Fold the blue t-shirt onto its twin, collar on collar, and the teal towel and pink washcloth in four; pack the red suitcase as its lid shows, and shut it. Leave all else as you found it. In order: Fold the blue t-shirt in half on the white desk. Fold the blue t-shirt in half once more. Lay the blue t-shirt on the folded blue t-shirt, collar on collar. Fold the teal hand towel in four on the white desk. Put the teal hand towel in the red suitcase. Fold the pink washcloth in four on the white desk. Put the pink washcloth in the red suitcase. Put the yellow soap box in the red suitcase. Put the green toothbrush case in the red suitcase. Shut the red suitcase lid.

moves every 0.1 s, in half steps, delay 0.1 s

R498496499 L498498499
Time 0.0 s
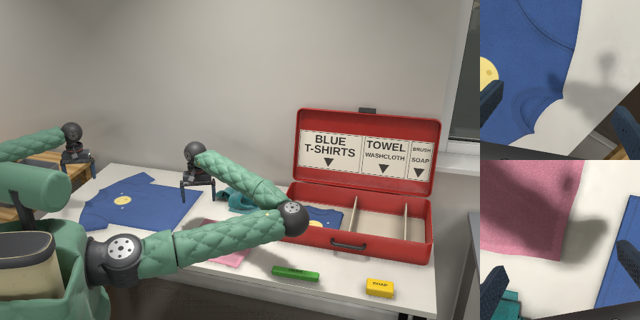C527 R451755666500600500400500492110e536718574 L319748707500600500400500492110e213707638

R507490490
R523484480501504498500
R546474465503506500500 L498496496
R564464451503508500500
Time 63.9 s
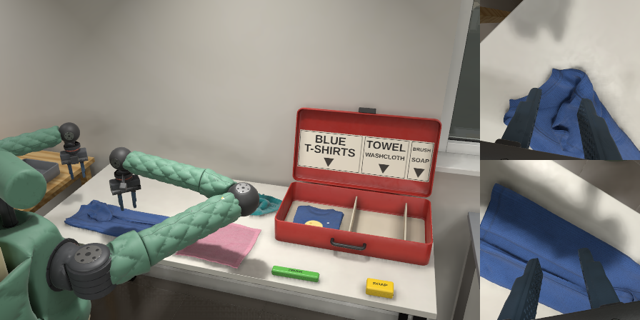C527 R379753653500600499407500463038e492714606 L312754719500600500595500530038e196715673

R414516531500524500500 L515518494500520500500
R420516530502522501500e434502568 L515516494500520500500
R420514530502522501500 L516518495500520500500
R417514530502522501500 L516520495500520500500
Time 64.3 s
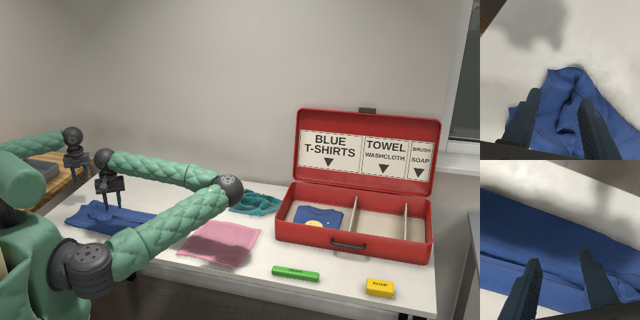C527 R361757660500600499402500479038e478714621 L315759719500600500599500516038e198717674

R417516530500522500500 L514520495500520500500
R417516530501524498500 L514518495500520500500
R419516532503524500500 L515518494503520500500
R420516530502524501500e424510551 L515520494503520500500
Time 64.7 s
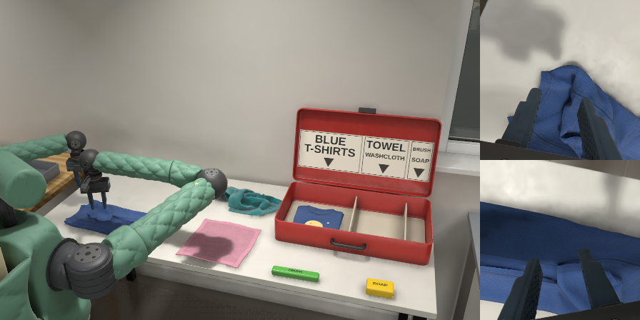C527 R344761667501600499400501495038e462714634 L318763719500600499600500502038e200719676

R420516530502524501500e421508548 L515520494500522500500
R419518532502526501500e421508546 L516520495500524500500
R419520532502526501500 L516522495500524500500
R423524530500524500500 L514524495500522500500e516508509
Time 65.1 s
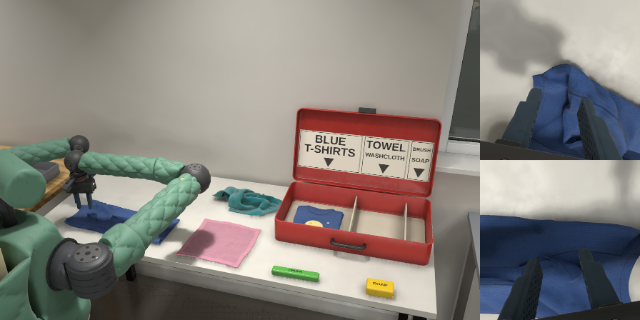C527 R327765674500600500401500514038e446715643 L321768718500600500599500485038e202721677

R428530529500520500500 L512528494500518500500
R441548526502516501500 L510538493500514500500
R459560522502514501500 L510546493500512500500
R474560515502510501500 L509546492500510500500
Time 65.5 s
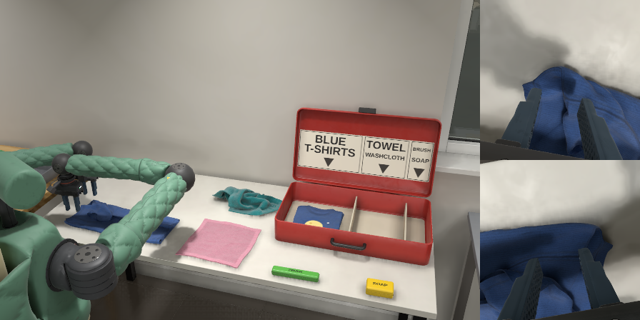C527 R313774680500600500404501527038e434720649 L323776717500600500596500473038e203724678

R486546512502508501500e478530509 L505534494502508501500
R493522502 L504514495
R498506499 L502502497501502498500
hold
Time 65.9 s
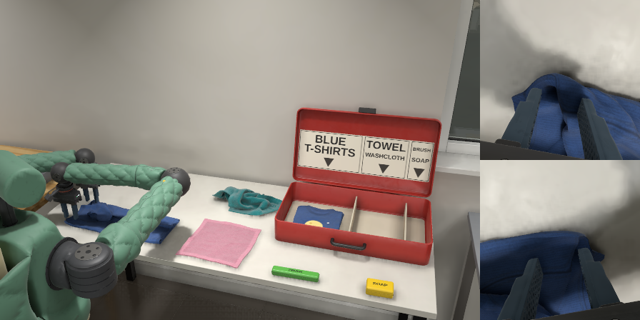C527 R310782683500600500405500531038e431723650 L324782716499600500595501469038e204725678

hold
hold
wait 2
R501494498
hold
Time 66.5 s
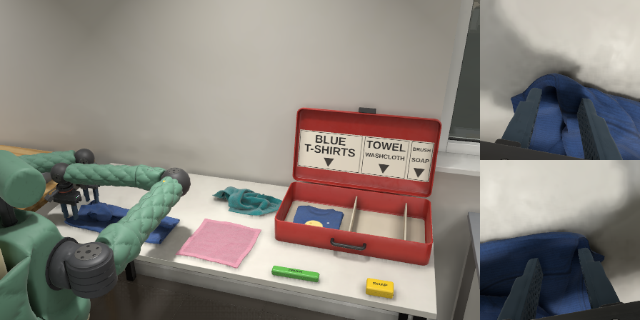C527 R310782683500600500405500531038e431723650 L324782716500600500595500468038e203725678

hold
hold
R504504495 L502502497e505516504
R506510495 L502508497498500499500
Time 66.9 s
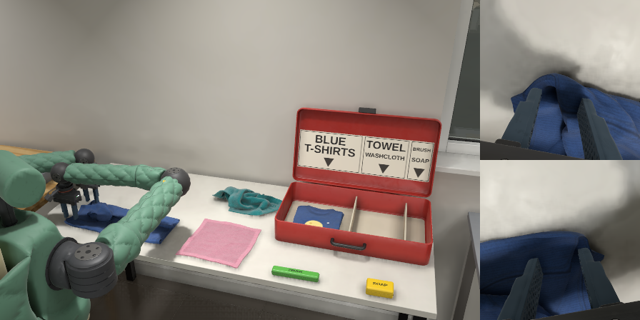C527 R310783683500600500405500531038e432724649 L324783716500600500595500468038e203726678

R508512493 L504512498
R506508495 L503508500500500497500
R506514492 L504512498500500497500
R505512494 L501512498498500496500
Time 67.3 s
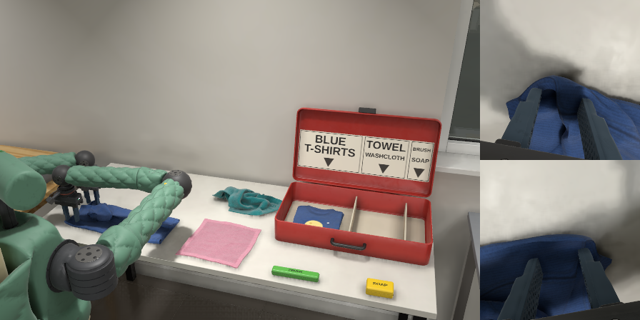C527 R312786682500600500405500531038e433726649 L324786716502600499595498468038e203728678

R504506495 L503506500
hold
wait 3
R501500498 L500500497
R501502498 L501502498
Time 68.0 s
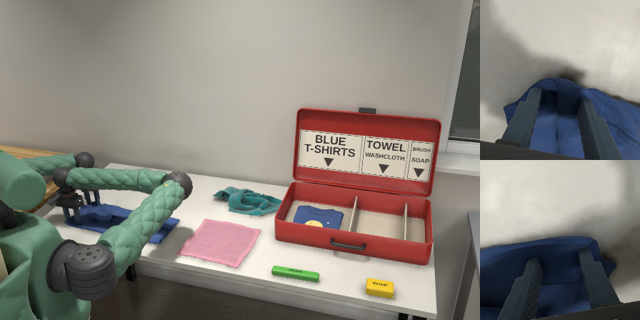C527 R312787682500600500405500531038e433727649 L324787717503600498595496468038e203729678

R500504497 L501502498
R500504497 L501502498
R501506498 L500502497
R501506498 L501502498
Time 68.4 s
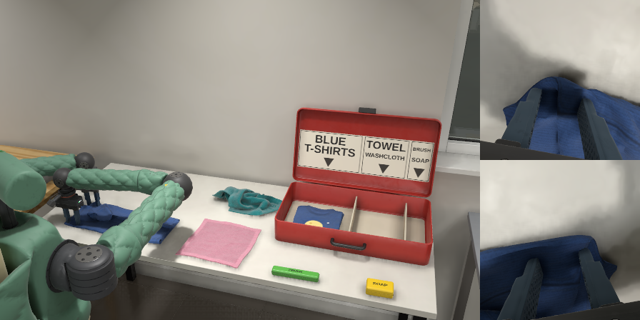C527 R312788682500600500405500531038e433728649 L324788717503600498595496468038e203729678

L501502498
R501504498500502500495 L501504498502500501495
R502504497 L502504497
R505504496500500500490 L505502496500500500490
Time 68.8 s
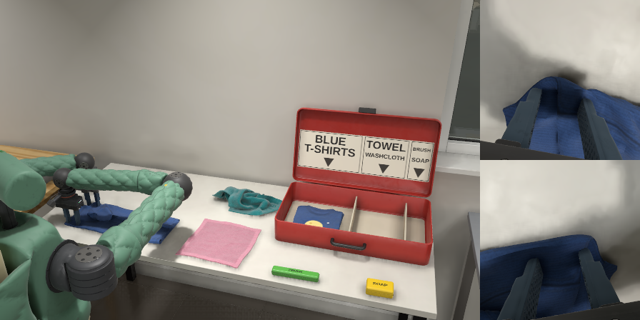C527 R312788682500600500405500532034e433728649 L324788717503600499595496468034e203729678

R508504496 L506504495
R508502496500500500495 L505504496502500501495
R508502496 L508502496
R508504496500500500494 L508502496499500502495
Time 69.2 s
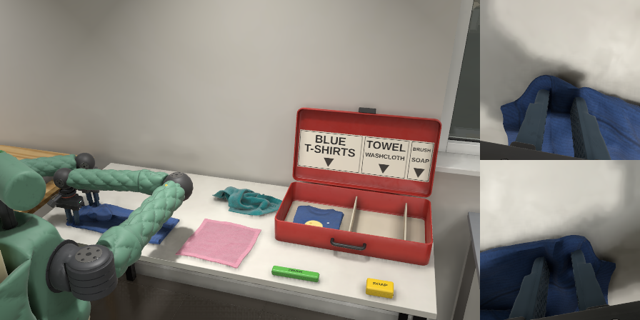C527 R313788681500600500405500532024e434728649 L325788716504600499595496468023e204730678

R508504496 L508502496499500502500
R509504494500500500491 L506502495500500500491
R512502494500500500491 L509502494502500501491
R512502494500500500495 L509504494502500501495
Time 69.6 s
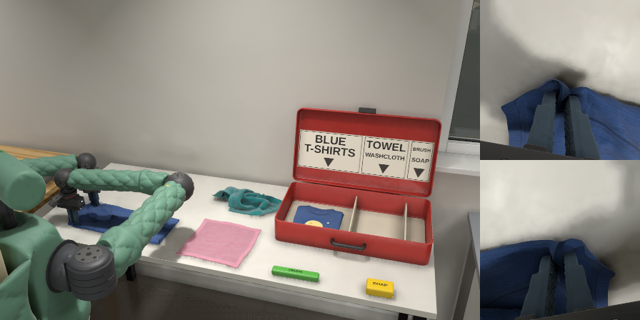C527 R314788681500600500405500532010e436728648 L327788716504600499595496468010e205730679

R508504496500500500495 L509504494500500500495
hold
L502502497
hold
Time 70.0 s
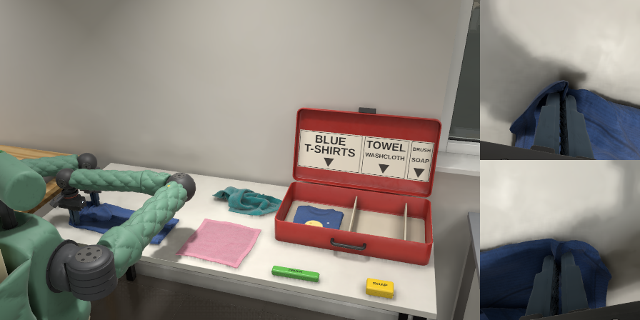C527 R315788680500600500405500532005e436728648 L328787715504600499595496468004e205730679

hold
R502502497
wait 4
R504496498 L502496497
R505488496 L505488496500500503500
R508476496 L506478495
R509466494 L508468496500500503500
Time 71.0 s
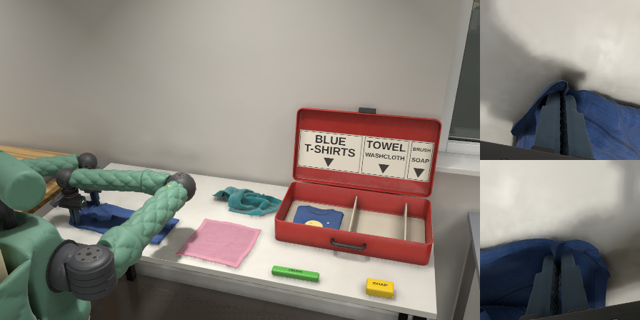C527 R316787680500600500405500532005e437727647 L328786715503600499595497468004e207729680

R510462493 L506462495
R509464492 L508462496500500503500
R509464494 L508464496
R508464496 L508466496502500504500
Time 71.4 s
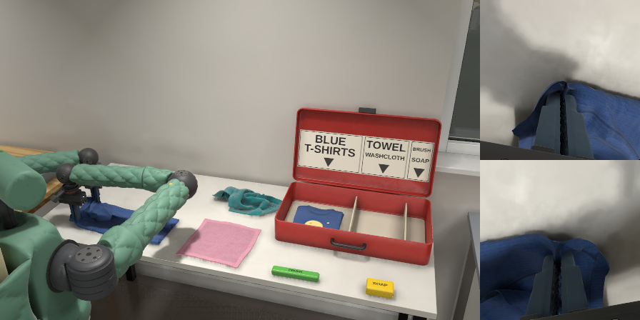C527 R318780679500600500405500532005e439723647 L330780715501600499595499468003e208726681

R508470496499500502500 L506472495
R506478495 L505478496
R505488496 L502486497
L501492498
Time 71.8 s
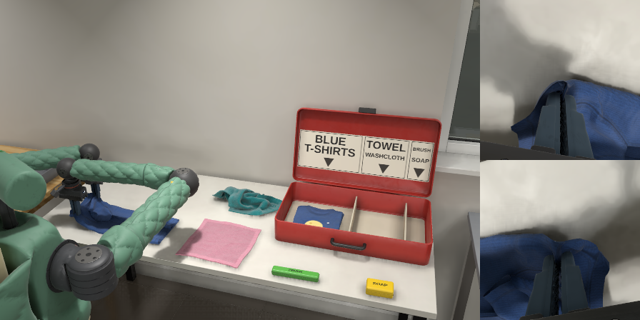C527 R319775679500600499405500532005e440722646 L331775715500600500595500468003e209724681

hold
hold
hold
R506488495502500501500 L509488494
R516478492 L516480492500500503500e520488510
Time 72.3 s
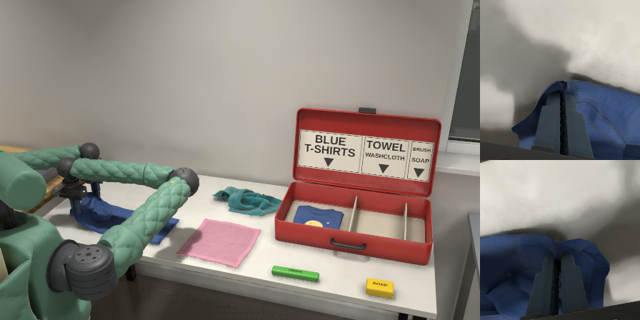C527 R319774679500600500405500532005e441721646 L331774714500600500595500468003e210724681

R526468489502500504500 L527468488502500504500
R532462484e532486484 L534460485502500504500
R535458484502498504500 L538456483
R536456482 L536456485502500504500
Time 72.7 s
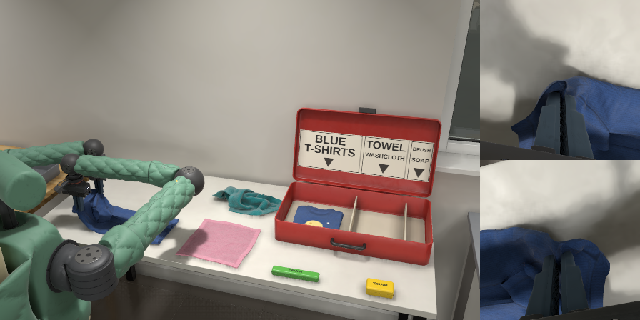C527 R325767677497600501405497531005e447717642 L337767712497600501595503468003e216719684

R538460483500500503500 L539460482
R540462483502500504500 L542462481502500504500
R542468481501500506500 L543466482501500506500
R544470481501500506500 L546470482502500507500
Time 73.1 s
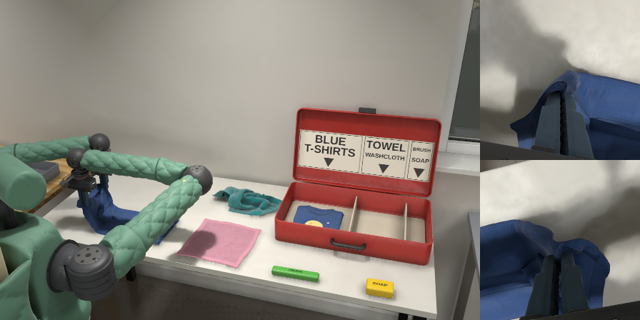C527 R333760673495600502405494531005e456715637 L345760709494600502595506469003e225715687

R546474479502500507500 L546476479502500507500
R547478480502500507500 L547478478502500507500e555484516
R548480479502500507500 L548480479502500507500e561482516
R548480479502500507500 L548480479502500507500
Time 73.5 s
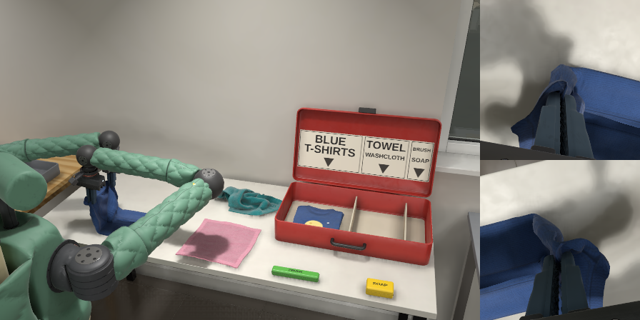C527 R343756670490599504406489531005e467716630 L355756705489599503594511469003e236711690

R548482479502500507500 L548482479502500507500
R548484479501500506500 L550482480502500507500
R550488477501500506500e552512454 L551486478502502507500e566470509
R551492478502500507500 L552490477502500507500e565452504
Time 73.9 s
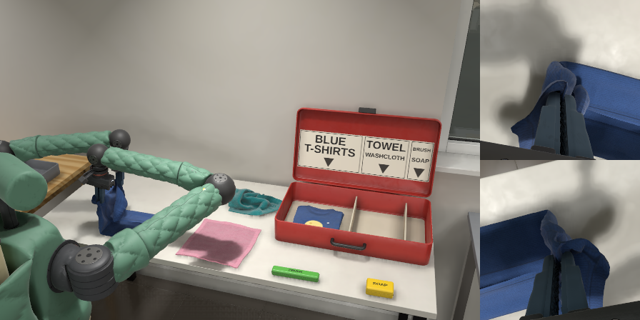C527 R353753666485599505406485531005e478717621 L365753701485599505594516468003e248706693

R550494477504500508500 L550494477504500505500e563460502
R550498477502500507500 L550500477502500507500
R548504479501500508500 L548506479504500508500
R549508482501500508500 L550508480504500508500e572480501
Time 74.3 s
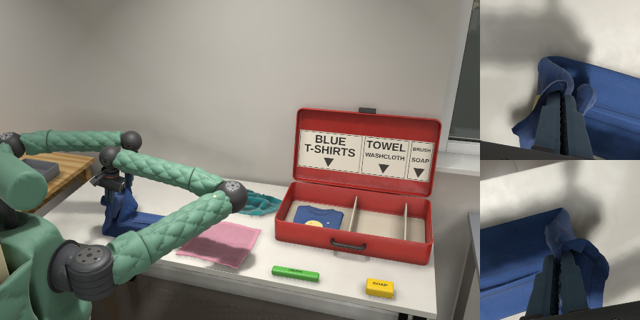C527 R363753661480598507407479531005e488720611 L375753697480598507593521469003e260700693

R548512479504500508500 L548510479502500507500e574464495
R547512478504500508500 L547508478502500507500e571474496
R546512479502500507500 L546512479502500507500e570500500
R544514481501500508500 L544514481504500508500e573506500
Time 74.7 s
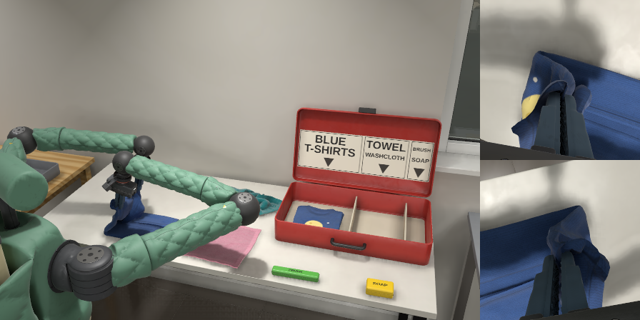C527 R374756657474596509409473530005e498725598 L386756693474596509591527470003e274693692

R542518481501500508500 L543520482504500508500
R542522481504500508500 L542522481502500507500
R539526482504500508500 L539524482502500507500e566496492
R538528483502500507500 L536528482502500507500e571478486
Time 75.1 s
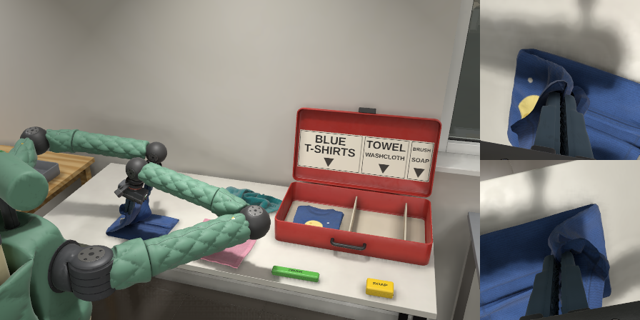C527 R383761654469594511410467529005e506731585 L395761689469594510590533470003e287693691

R535530484502500507500 L536530482504500508500e571488486
R535532484502500507500 L535534484502500507500e569514492
R535536484503500510500 L534536485502500507500e565526494
R532534487503500510500 L532532487502500507500e565528494
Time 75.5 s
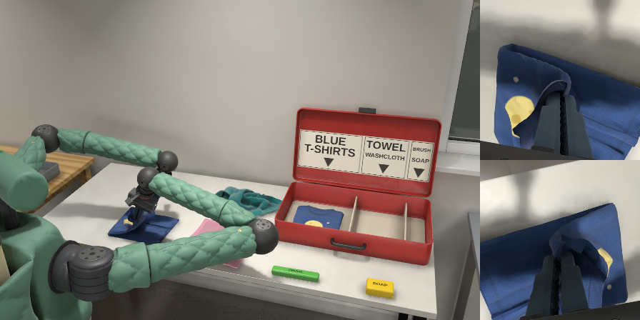C527 R391768650463592513413461529005e512736572 L403768686463592512588539471003e299692688

R531536486502500507500 L531536486504500508500e563528492
R531538486502500507500 L531538486504502508500e564530491
R530540487502500507500 L530538487502502507500e560532490
R527540488502500507500 L527540488501500506500e554534491
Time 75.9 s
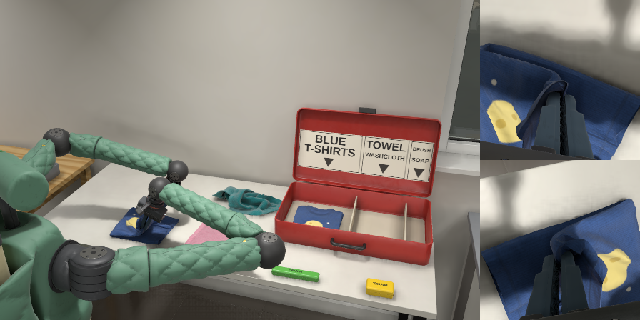C527 R398777648458590514415456528005e516741560 L410777683458590514585544471003e310696687

R520532490502500504500 L520532490502500504500
R513524492502500504500 L512522494502500504500
L505510496
R500502497
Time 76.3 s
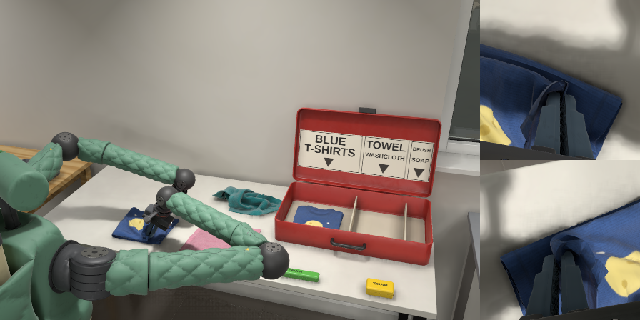C527 R401782646455588515416453527005e517743553 L413782682455588515583547472003e316699685

hold
hold
hold
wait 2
R494498501 L496496499
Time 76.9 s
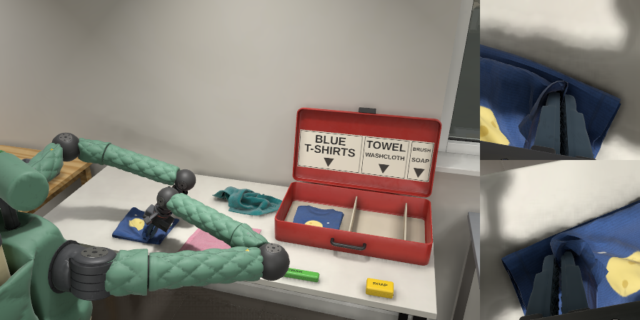C527 R401782646455588515416453527005e517743553 L413782682455588515584547472003e316699685

R493498500 L494496498
hold
hold
hold
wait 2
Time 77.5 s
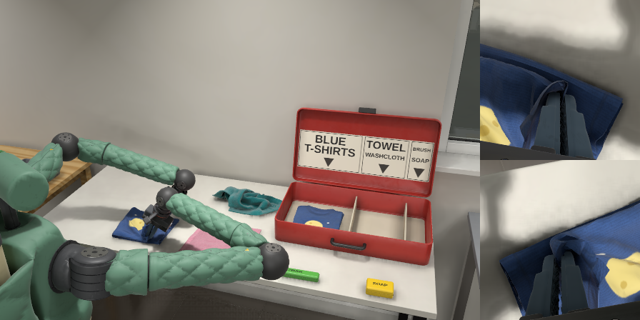C527 R401782646455588515416453527005e517744553 L413782682455588515584547472003e316699685

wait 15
R499498502 L499498502
R498498506 L501500506
R498498509 L500500507
R500500507 L501500506
R500500507498500499500 L501500506
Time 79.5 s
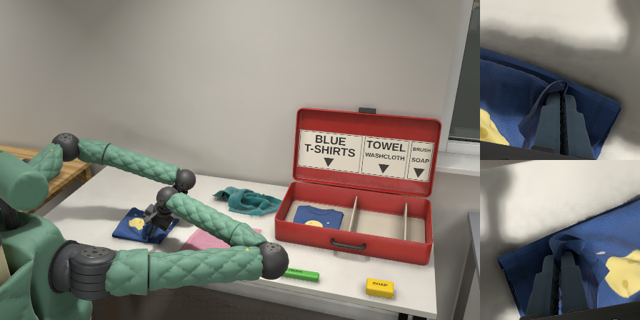C527 R401783648455588515416453527005e517744554 L413783683455588515584547472003e316699686

R498498506 L501500506
R498498503
hold
R498498499
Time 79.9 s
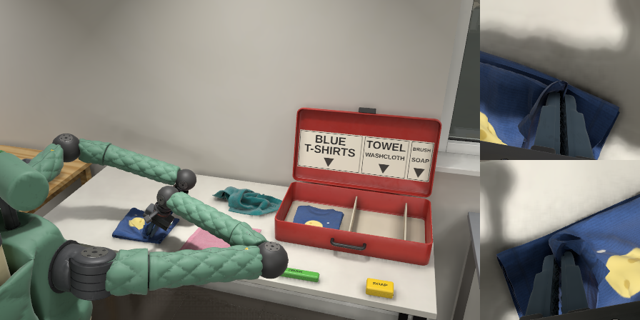C527 R401783649456588515416453528005e516744556 L414783684455588515584547472003e316700686

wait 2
R498496499500500500531 L500496500501498498533
L501496498
R501494498 L501494498
R502494497 L502494497
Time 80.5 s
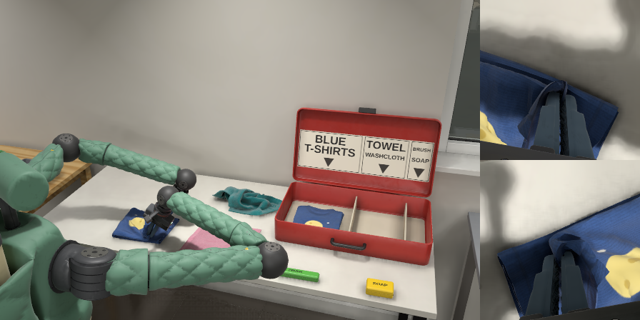C527 R401783649456588515416453528017e516744555 L414783684456588515584547473024e317700685

R502494497 L502492497
R502494497 L502492497
R501494498 L502492497
R500494500
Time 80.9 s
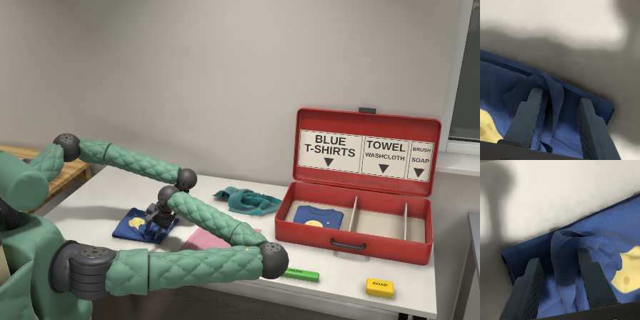C527 R402782649456588515416453528036e517743554 L415782684456588515584547473036e317699685

R498496499
hold
hold
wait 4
R500486500500500497514 L497486498496500495514
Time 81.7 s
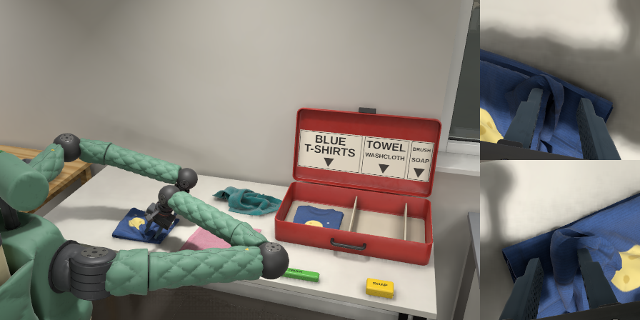C527 R402782649456588515416453528036e517743554 L415782684456588515584547473036e317699685

R502474501497500490500 L498474496496500489500
R500460503496502482500 L495460496493500482500
R500454503495502476530e488466549 L494456495490500477530e458498513
R494460505496500472500 L488460496488500473500e445502516
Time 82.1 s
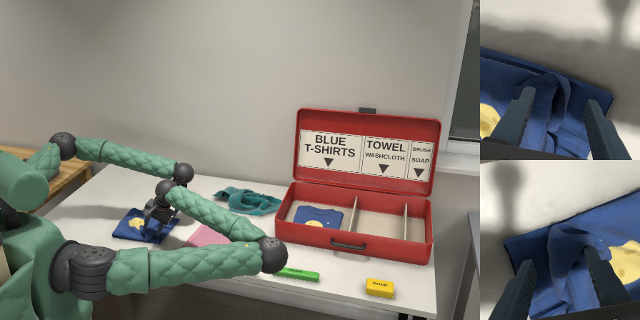C527 R403775649465593513412463530071e516739561 L415776683466593510589536471071e310698687

R488470509494500471500 L481470498486500472500
R482480511494502468500 L476480499486500472500
R478486513494502468500 L474486501486498472500
R474490511495502466500 L472490501484498471500
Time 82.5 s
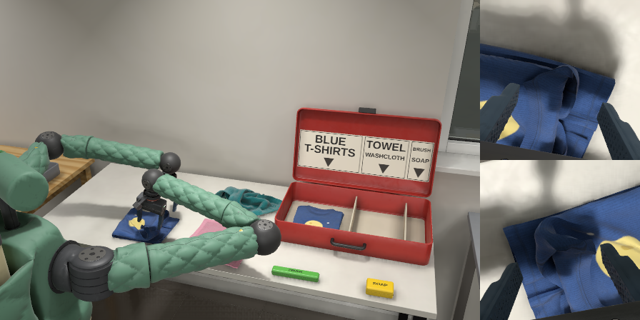C527 R400771652486599509406484532080e510732577 L411771683485599501594515468081e294701692

R474490511494502468500 L472488501486498469500
R474490511492502467500 L472490501486498469500e419540514
R477492510494500468500e449464582 L474492501484498471500
R478502509496500469500e456452569 L477502500486498472500
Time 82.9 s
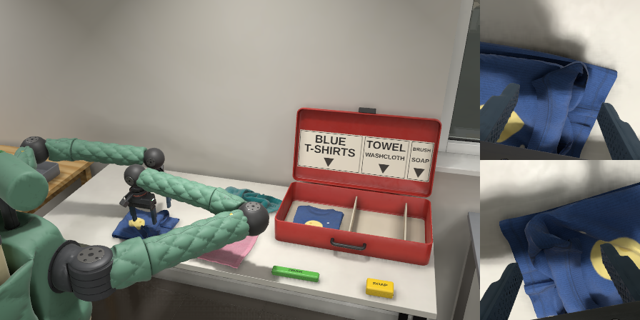C527 R395770654510599504406508533080e501725594 L405770684507599490595491469081e276707695

R482516507493502472500e457446560 L481518498489498474500
R489530504492502477500e460450550 L488532499491498478500
R494542501494502481500e466458539 L491542498493498482500
R497538500496502485500e474484531 L496538499495500486500
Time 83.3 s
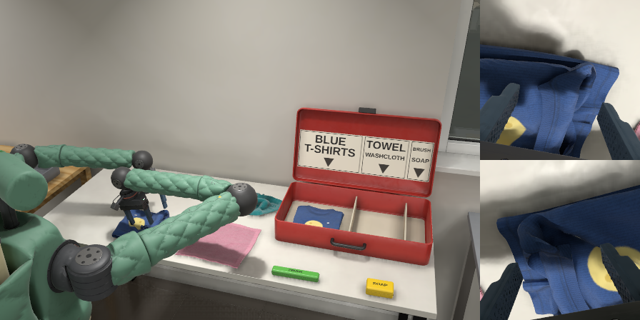C527 R393776655527596500409526533080e493713605 L403776684522596484592474472081e265717696

R497526500497500490500e483502522 L498526499497500490500
R498512499 L498514499498500493500
hold
hold
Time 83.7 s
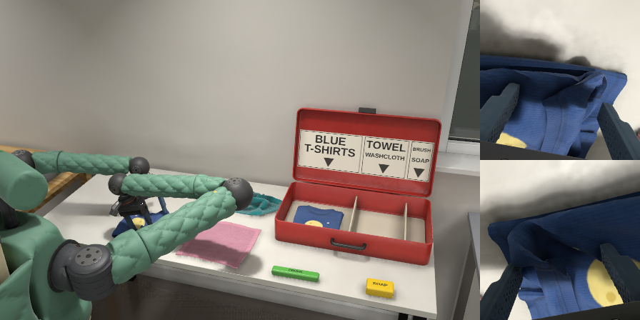C527 R393780656531595498410530533080e490713607 L402780684527595482591469472081e262722696

R498498499
hold
R498498499
R501498498 L502498497
R506498495 L506498495
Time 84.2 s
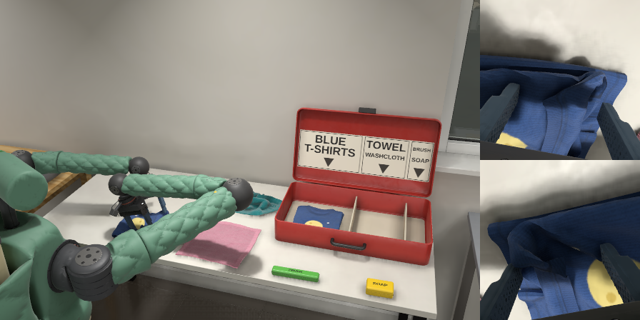C527 R393780656531595499410530533080e491713607 L403780684527595482591469472081e262722696

R513498492 L513496492
R520496490500500497500 L520496493
R524496491 L524498491
R527498490 L526498489502498501500
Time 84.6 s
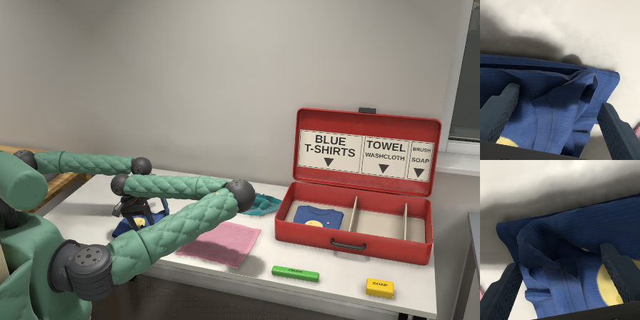C527 R397780654532595498411531533080e493713604 L407780683527595482591469472081e266722696

R526498489 L526498489
R524498488 L526496489
R524498491 L526498489
R524498491 L526498489
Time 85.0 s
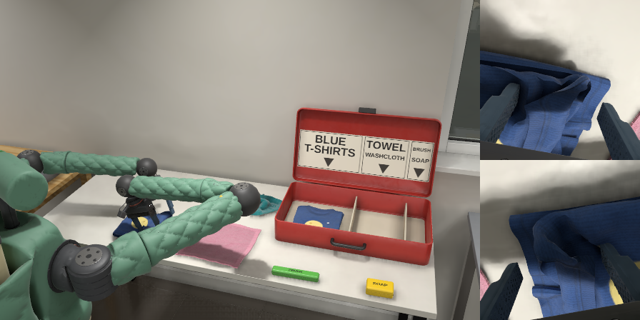C527 R403780652532595498411531533080e497714598 L412780681526595483591470473081e272722696

R526498489 L524498491
R526498489 L526498489e536504499
R526498489 L526498489
R526498489 L526498489
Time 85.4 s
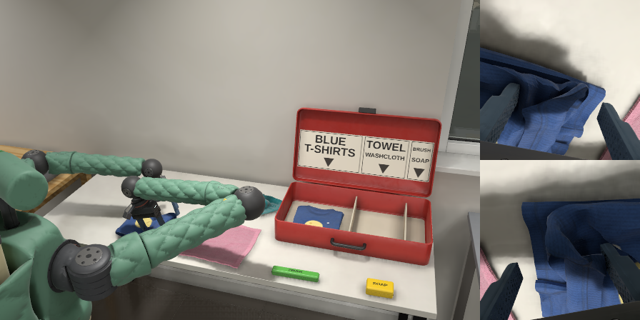C527 R409780650532595498411531533080e501714593 L418780679526595483591470473081e278721696

R523500490 L526500489
R523500490 L524500491
R523500490 L524500491
R524498491 L524498491
